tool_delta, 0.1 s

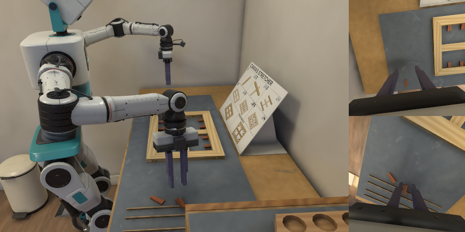R -6 547 634, 1 98 -19, 94 5 33, 30. L -48 460 1358, 0 100 0, 7 0 -100, 58. Base. Camera 613, -1 45 89, 100 3 0

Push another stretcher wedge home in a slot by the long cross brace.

R481497507501498497500 L500500500 B500500500
